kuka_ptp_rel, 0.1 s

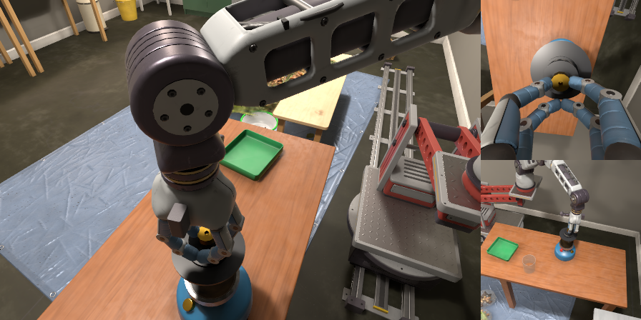R joints 48 48 55 -1 77 -147, 787 -534 975, -1 -1 -100, -17 98 -1, 21, tips 18 -18 147, 18 19 147, -18 6 143, -18 -6 143. Torso joints 339. Camera 956 -406 1337, -67 -28 -69, -40 92 1

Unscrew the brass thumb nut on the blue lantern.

PTP_REL {A1 -0.01, A2 -0.07, A3 0.15, A4 0.04, A5 -0.03, A6 -2.85}
GRIP(22.2)
